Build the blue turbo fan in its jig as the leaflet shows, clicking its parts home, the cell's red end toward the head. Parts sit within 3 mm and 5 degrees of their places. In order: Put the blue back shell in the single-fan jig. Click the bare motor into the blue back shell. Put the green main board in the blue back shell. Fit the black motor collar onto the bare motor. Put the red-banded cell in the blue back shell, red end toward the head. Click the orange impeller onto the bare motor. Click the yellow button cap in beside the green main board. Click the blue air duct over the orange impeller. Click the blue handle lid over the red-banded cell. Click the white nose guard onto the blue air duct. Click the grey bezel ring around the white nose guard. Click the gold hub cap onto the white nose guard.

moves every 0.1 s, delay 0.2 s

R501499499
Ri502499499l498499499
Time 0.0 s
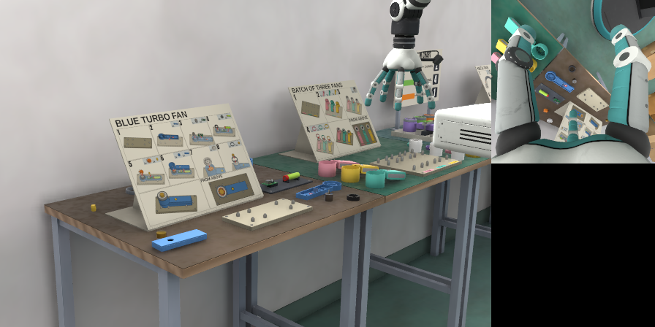C514 R610557672500600500420500440158t500410647i585472647m553573647r447573647l415472647e641436595

Ri510497495l490497495
Ri519494489l481494489
Ri518494489l482494489
Ri516495489l484495489
Ri512496491l488496491
hold
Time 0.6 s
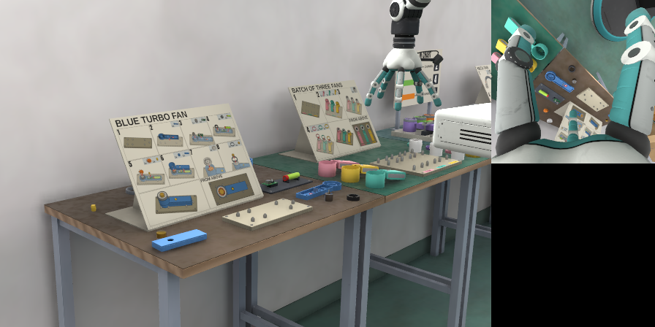C514 R610557672500600500420500440158t500410647i605466635m553573647r447573647l395466635e641436595

hold
hold
R501498500
R501494500e500494501
R501488499e500488501
R501482499e500482501
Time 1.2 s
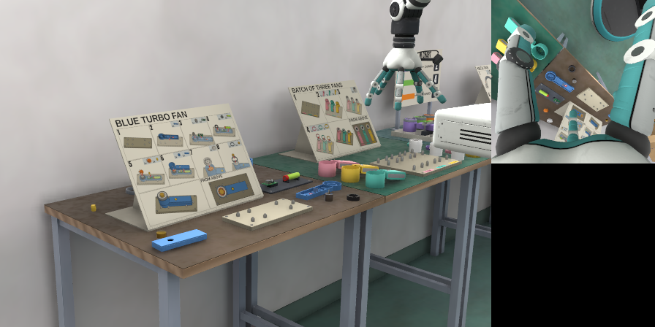C514 R610556672500600500420500440158t500410647i613463629m553573647r447573647l387463629e641436595

R501478499e500479500
R501473500e501477498
R501473500e501478498
R501476499e501479499
R501479499e500480500
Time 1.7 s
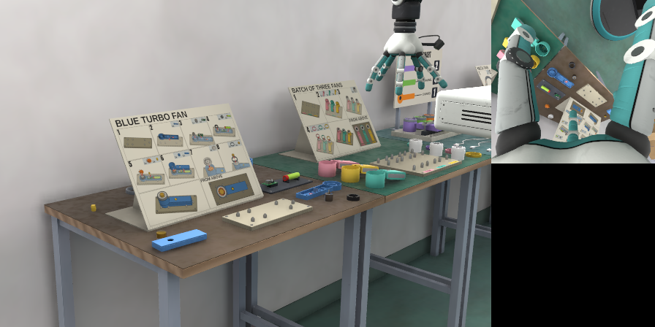C514 R609543672500600500420500440158t500410647i613463629m553573647r447573647l387463629e642424594

R501480500e500480501
R501479500e500480501
R502478499e500479500
R502478499e500479500
R501478499e500479500
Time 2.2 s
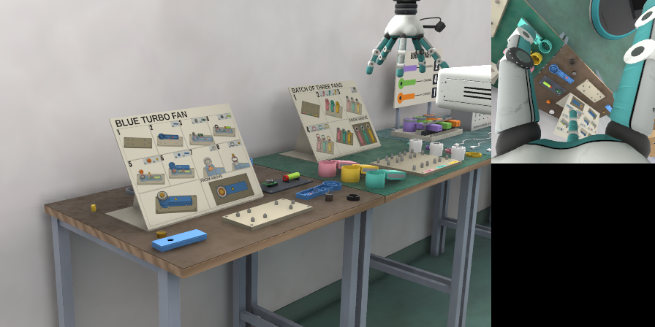C514 R609533673500600500420500440158t500410647i613463629m553573647r447573647l387463629e642415594

R501479499e500480500
R501481500e500480501
R501480500e500480501
R501478499e500479500
R501477499e500479499
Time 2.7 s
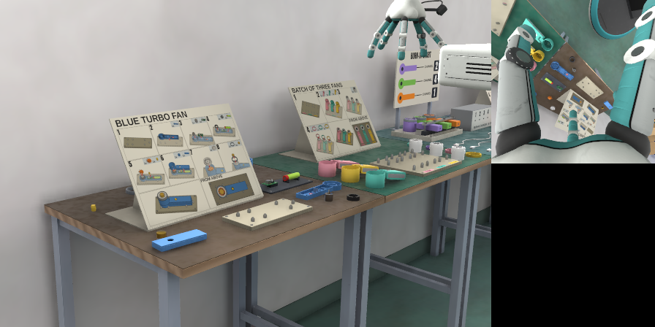C514 R609521673500600500420500440158t500410647i613463629m553573647r447573647l387463629e642402594

R502479499e500480500
R501481499e500480501
R501483499e499480503
R501488499e499483503
R502494499
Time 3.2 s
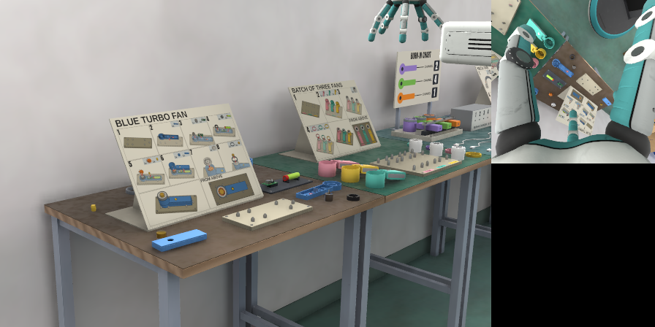C514 R609511672500600500420500440158t500410647i613463629m553573647r447573647l387463629e642393594

hold
hold
hold
hold
hold
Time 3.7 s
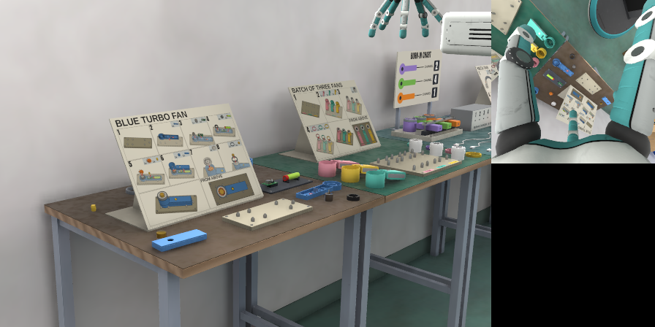C514 R610509672500600500420500440158t500410647i613463629m553573647r447573647l387463629e641388595

B502501500
B506504500
B512507500
B519511500
B525514500
B529517500
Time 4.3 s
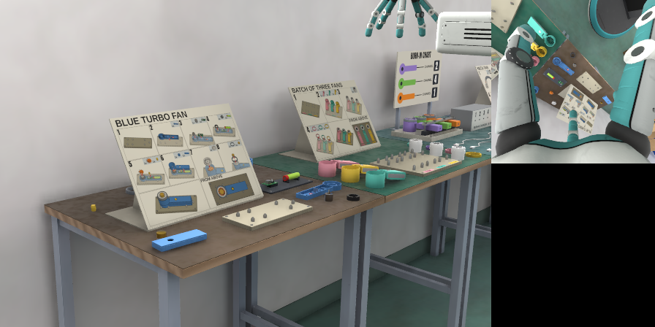C514 R605509674500600500420500440158t500410647i613463629m553573647r447573647l387463629e636388597

B534519500
B538522500
B542524500
B545526500
B548528500
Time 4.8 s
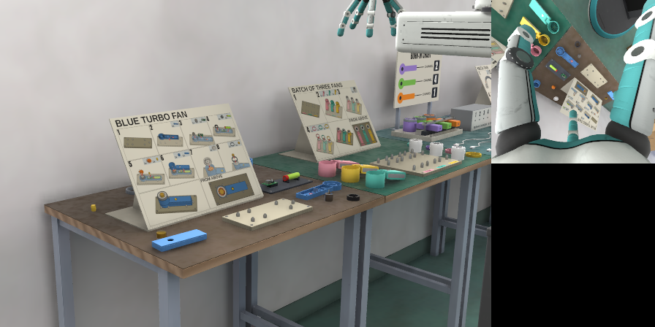C514 R584509683500600500420500440158t500410647i613463629m553573647r447573647l387463629e616388606

B549529500
B550529500
B551529500
B551529500
B550529500
